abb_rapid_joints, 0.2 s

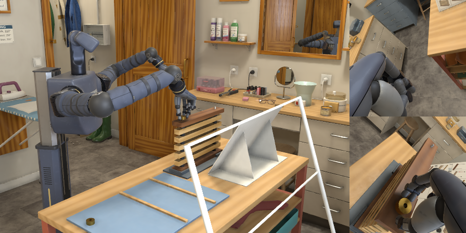R joints 102 45 -83 87 112 -71 -23, 571 -152 261, 0 0 -100, 41 91 0, 33, tips 15 23 124, 24 71 126, 7 70 125, -10 40 66, -21 39 60. L joints 71 97 -44 119 91 -77 23, 423 430 274, 3 0 -100, -100 3 -3, 0, tips 21 -44 80, 17 -47 124, 6 -44 74, -10 -40 66, -22 -39 60. Torso joints 676. Base. Camera 759 -1720 687, -14 96 -26, 99 14 0
T_ROB_R: MoveAbsJ [102.2,44.8,-83.4,86.8,111.7,-71.3,-22.6], vmax, fine, tool0;
T_ROB_R: g_MoveTo 32.9;
T_ROB_R: Set_thumb [15.0,22.6,124.4];
T_ROB_R: Set_index [23.8,70.7,125.7];
T_ROB_R: Set_middle [6.7,70.4,125.2];
T_ROB_R: Set_ring [-10.2,39.9,66.4];
T_ROB_R: Set_little [-21.0,38.9,59.7];
T_ROB_L: MoveAbsJ [71.3,97.1,-43.5,118.6,91.0,-77.2,22.9], vmax, fine, tool0;
T_ROB_L: g_MoveTo 0.0;
T_ROB_L: Set_thumb [20.9,-44.3,80.4];
T_ROB_L: Set_index [17.3,-47.3,124.4];
T_ROB_L: Set_middle [6.1,-43.8,74.3];
T_ROB_L: Set_ring [-10.3,-40.3,66.3];
T_ROB_L: Set_little [-22.2,-39.1,59.6];
Set_torso [676.2];
Set_base [0.0,0.0,0.0];

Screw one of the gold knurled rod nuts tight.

T_ROB_R: MoveAbsJ [98.2,37.9,-77.8,73.1,121.0,-86.0,-51.9], vmax, fine, tool0;
T_ROB_R: g_MoveTo 22.7;
T_ROB_R: Set_thumb [15.0,27.6,124.4];
T_ROB_R: Set_index [23.8,64.7,125.7];
T_ROB_R: Set_middle [6.7,65.4,125.2];
T_ROB_R: Set_ring [-10.3,39.9,66.2];
T_ROB_R: Set_little [-20.7,38.8,59.8];
T_ROB_L: MoveAbsJ [71.4,97.1,-43.3,118.4,91.2,-77.5,22.8], vmax, fine, tool0;
T_ROB_L: Set_thumb [20.9,-43.8,80.3];
T_ROB_L: Set_index [16.5,-48.5,124.8];
T_ROB_L: Set_middle [6.3,-43.1,74.9];
T_ROB_L: Set_ring [-10.3,-40.4,66.2];
Set_torso [674.4];
